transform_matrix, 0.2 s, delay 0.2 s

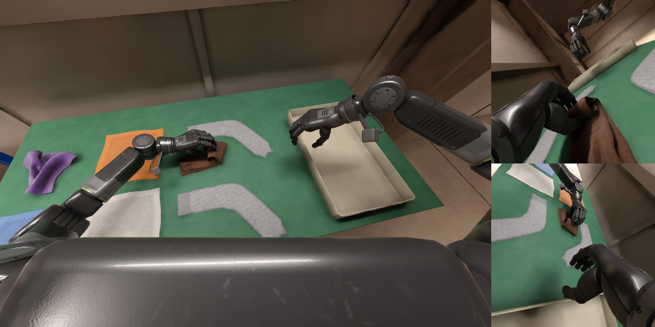R 380 -194 973, 0 1 -100, 27 96 1, 46, tips 15 16 124, 21 77 125, 4 77 125, -13 78 122, -28 80 109. L 425 139 860, 16 -64 -75, -18 72 -66, 22, tips 15 -28 125, 21 -65 125, 4 -65 125, -12 -65 121, -28 -66 109. Base. Head 0 60. Camera 65 0 1406, 48 0 -88, 0 -100 0
right matrix: -0.962 0.273 -0.003 0.380 0.273 0.962 0.009 -0.194 0.005 0.008 -1.000 0.973; gripper: 0.046; thumb: 0.015 0.016 0.124; index: 0.021 0.077 0.125; middle: 0.004 0.077 0.125; ring: -0.013 0.078 0.122; little: -0.028 0.080 0.109
left matrix: -0.969 -0.182 0.165 0.425 -0.245 0.725 -0.644 0.139 -0.002 -0.665 -0.747 0.860; gripper: 0.022; thumb: 0.015 -0.028 0.125; index: 0.021 -0.065 0.125; middle: 0.004 -0.065 0.125; ring: -0.012 -0.065 0.121; little: -0.028 -0.066 0.109
base: 0.000 0.000 0.000
head: 0.000 1.051

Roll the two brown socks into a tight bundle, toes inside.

right index: 0.021 0.078 0.125
left matrix: -0.969 -0.183 0.164 0.425 -0.245 0.725 -0.643 0.138 -0.001 -0.664 -0.748 0.860; gripper: 0.011; thumb: 0.016 -0.039 0.122; index: 0.021 -0.062 0.124; middle: 0.004 -0.064 0.125; ring: -0.013 -0.062 0.121; little: -0.028 -0.063 0.109
